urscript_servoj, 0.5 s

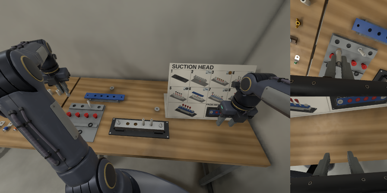R joints -20 19 -10 99 -18 67 1, 438 -183 141, 0 0 -100, 29 -96 0, 40. L joints 33 17 -18 74 -8 75 -16, 346 584 150, 0 0 -100, 52 -85 0, 11. Torso joints 446. Base. Camera 46 29 632, 63 24 -74, 36 -93 0
servoj([-0.3558, 0.3290, -0.1722, 1.7256, -0.3130, 1.1720, 0.0252]) # right
rq_move(163) # right
servoj([0.5698, 0.2890, -0.3055, 1.2981, -0.1451, 1.3027, -0.2816]) # left
rq_move(229) # left
set_torso([0.446])
set_base([0.000, 0.000, 0.0000])

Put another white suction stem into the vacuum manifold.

servoj([0.3432, 0.0785, -0.2196, 1.6187, -0.2925, 1.2644, -0.0218]) # left
rq_move(255) # left
